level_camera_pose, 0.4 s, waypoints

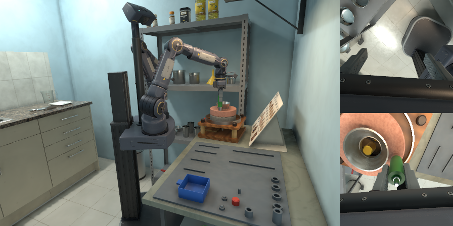R 307 248 1238, 0 100 0, -8 -1 -100, 27. L -61 293 1658, 0 100 0, 29 0 -96, 110. Base. Camera 503, -1 25 97, 100 5 0
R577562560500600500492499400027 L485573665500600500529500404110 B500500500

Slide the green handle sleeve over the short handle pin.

R577562560500600499492499400040
